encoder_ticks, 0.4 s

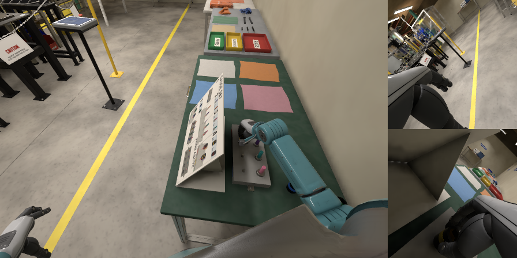R joints 1 24 5 105 12 -63 17, 454 -385 916, 9 -3 -100, 96 -25 9, 25, tips 15 25 124, 21 64 125, 5 66 125. L joints -30 22 11 134 12 -55 17, 332 332 952, 20 2 -98, -97 -10 -20, 96, tips 15 12 123, 21 -106 124, 4 -106 125. Torso joints 438. Base. Head -20 49. Camera 105 -27 1492, 62 -23 -75, -35 -94 0
2055,2320,2103,3237,2190,1335,2247,25,15,25,124,21,64,125,5,66,125,1712,2298,2173,3573,2188,1422,2236,96,15,12,123,21,-106,124,4,-106,125,438,0,0,2048,1818,2603

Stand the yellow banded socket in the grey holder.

2053,2316,2101,3227,2187,1348,2246,10,16,40,120,21,56,123,5,60,124,1712,2298,2173,3573,2188,1422,2236,96,15,12,123,21,-106,124,4,-106,125,438,0,0,2048,1816,2602
